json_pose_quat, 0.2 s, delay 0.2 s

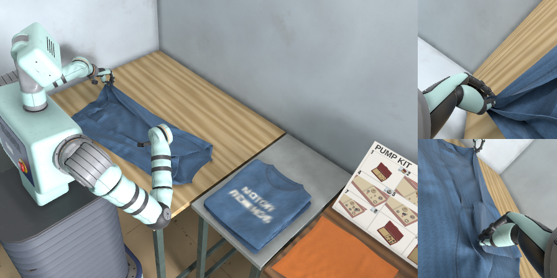R 426 -80 60, 1 0 -100, 73 68 0, 0, tips 13 36 106, 19 42 106, 6 42 107. L 511 445 66, 20 3 -98, -97 -12 -21, 0, tips 15 -36 102, 19 -49 105, 4 -46 105. Base. Camera -218 -955 1174, 52 50 -69, 72 -69 5
{"right": {"position": [0.426, -0.080, 0.060], "rotation": [0.003, 0.401, 0.916, -0.001], "gripper": 0.000, "thumb": [0.013, 0.036, 0.106], "index": [0.019, 0.042, 0.106], "middle": [0.006, 0.042, 0.107]}, "left": {"position": [0.511, 0.445, 0.066], "rotation": [0.079, -0.746, 0.658, -0.067], "gripper": 0.000, "thumb": [0.015, -0.036, 0.102], "index": [0.019, -0.049, 0.105], "middle": [0.004, -0.046, 0.105]}, "base": [0.000, 0.000, 0.000]}

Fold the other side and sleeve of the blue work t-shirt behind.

{"right": {"thumb": [0.015, 0.060, 0.094], "index": [0.016, 0.028, 0.099], "middle": [0.004, 0.032, 0.101]}, "left": {"position": [0.545, 0.451, 0.066], "rotation": [0.078, -0.757, 0.646, -0.065], "thumb": [0.015, -0.050, 0.096], "index": [0.017, -0.037, 0.100], "middle": [0.003, -0.042, 0.102]}}
